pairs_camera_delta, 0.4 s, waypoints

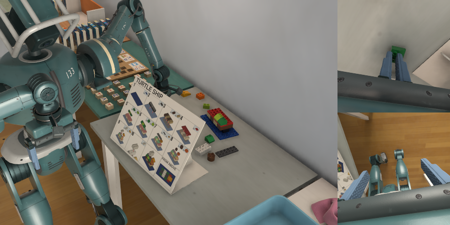R -306 113 1032, -1 82 57, -73 38 -57, 110. L -34 3 1760, 0 82 57, -47 50 -73, 9. Base. Camera 1795, 1 -82 -57

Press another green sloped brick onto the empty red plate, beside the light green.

L: position x=+4 y=-5 z=-4 rotation rx=+0.0 ry=+0.4 rz=+0.3 grip=-9
